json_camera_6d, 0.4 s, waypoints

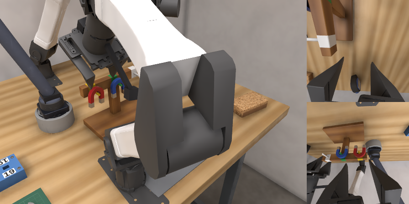R -119 -52 595, -35 35 87, -72 49 -49, 59. L -57 -122 813, 0 84 55, -55 -46 70, 75. Camera 471, 1 -83 -56
{"right": {"position": [-0.119, -0.052, 0.595], "rotation": [0.603, 0.794, -0.083, -0.718, 0.495, -0.489], "gripper": 0.059}, "left": {"position": [-0.057, -0.122, 0.813], "rotation": [-0.837, 0.298, -0.459, -0.548, -0.461, 0.698], "gripper": 0.075}}

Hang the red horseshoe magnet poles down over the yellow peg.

{"right": {"position": [-0.110, -0.059, 0.576], "rotation": [0.550, 0.834, 0.040, -0.741, 0.510, -0.437], "gripper": 0.059}, "left": {"position": [-0.057, -0.122, 0.813], "rotation": [-0.837, 0.298, -0.459, -0.547, -0.461, 0.699], "gripper": 0.075}}
